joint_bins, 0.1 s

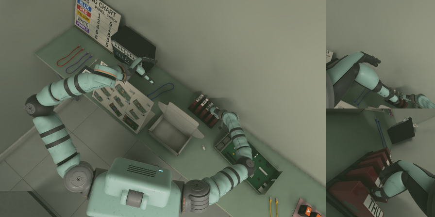R joints 45 66 -54 72 111 -42 -50, 563 -400 965, 28 -20 -94, 57 82 -1, 20, tips 13 24 104, 18 56 105, 4 58 105. L joints 106 65 -55 104 109 -65 121, 455 17 1489, 4 -86 -50, -100 -7 3, 81, tips 13 10 103, 18 -89 104, 3 -89 105. Torso joints 369. Base. Camera 18 -14 2149, 40 -4 -92, 14 -98 10

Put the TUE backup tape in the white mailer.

128 128 128 128 128 128 128 9 129 133 127 128 124 127 128 126 128 128 128 128 128 128 128 128 255 128 128 128 128 128 128 128 128 128 128 128 128 128
